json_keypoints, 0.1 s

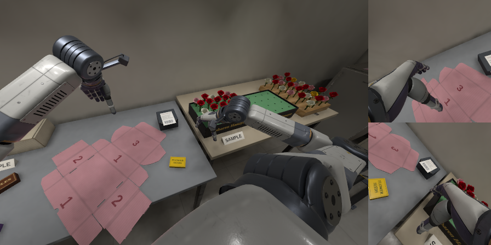R 371 -395 135, 0 0 -100, 100 0 0, 96, tips 15 -12 123, 21 106 124, 4 106 125, -13 107 122, -28 105 102. L 621 -76 304, 0 0 -100, -100 0 0, 96, tips 15 12 123, 21 -106 124, 4 -106 125, -13 -107 122, -28 -104 102. Base. Head -39 44. Camera 116 -51 596, 56 -45 -69, -63 -78 0
{"right": {"points": [371.2, -395.0, 255.2, 313.1, -395.1, 135.3, 429.1, -394.9, 135.2], "thumb": [14.9, -12.0, 123.1], "index": [21.1, 105.6, 124.2], "middle": [3.9, 106.3, 125.3], "ring": [-12.6, 106.7, 121.6], "little": [-27.8, 104.7, 102.0]}, "left": {"points": [621.6, -76.1, 424.0, 563.4, -76.1, 304.1, 679.4, -76.1, 303.9], "thumb": [15.1, 12.0, 123.1], "index": [21.1, -105.7, 124.2], "middle": [4.0, -106.2, 125.3], "ring": [-12.5, -106.9, 121.6], "little": [-28.1, -104.4, 102.2]}, "base": [0.0, 0.0, 0.000], "head": [-0.679, 0.765]}

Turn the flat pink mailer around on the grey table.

{"right": {"points": [370.2, -395.3, 255.5, 312.1, -395.4, 135.5, 428.1, -395.2, 135.5], "little": [-28.1, 104.3, 102.2]}, "left": {"points": [620.3, -76.4, 424.8, 562.2, -76.4, 304.8, 678.2, -76.3, 304.7]}, "base": [1.0, 0.7, -0.010]}
